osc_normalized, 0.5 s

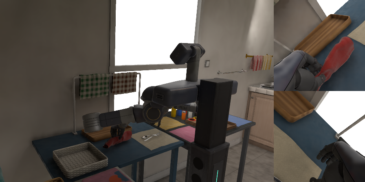R 567 -255 52, 2 0 -100, 98 18 2, 48, tips 15 16 124, 21 78 126, 4 78 125, -13 78 121, -27 80 109. L 480 148 70, 10 -1 -100, -99 10 -10, 0, tips 19 -44 122, 23 -60 126, 4 -56 125, -13 -55 121, -28 -53 109. Base. Camera -689 894 706, 78 -59 -22, -59 -80 4

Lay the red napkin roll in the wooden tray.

[0.000, 0.000, 0.000, 0.000, 0.000, 0.000, 0.00, 0.000, 0.000, 0.000, 0.000, 0.000, 0.000, 0.000, 0.000, 0.000, 0.000, 0.000, 0.000, 0.000, 0.000, 0.000, 0.003, -0.002, 0.002, 0.000, 0.000, 0.000, 1.00, 0.000, 0.000, 0.000, 0.000, 0.000, 0.000, 0.000, 0.000, 0.000, 0.000, 0.000, 0.000, 0.000, 0.000, 0.000, 0.000, 0.000, 0.000]
